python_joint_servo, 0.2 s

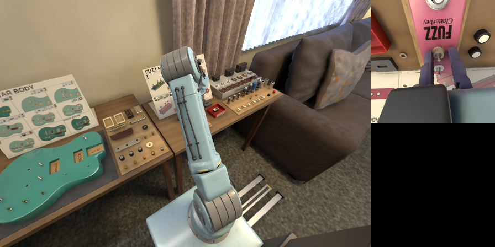R joints 8 43 -34 98 15 58 100, 520 -264 866, -1 1 -100, -16 99 1, 23. Torso joints 459. Camera 7 142 1447, 58 -37 -73, -54 -84 0
arm.servo_j([0.134, 0.744, -0.588, 1.714, 0.260, 1.006, 1.753])
arm.gripper.move(0.023)
torso.move(0.459)

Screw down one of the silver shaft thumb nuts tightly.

arm.servo_j([0.178, 0.733, -0.520, 1.698, 0.200, 0.992, 1.568])
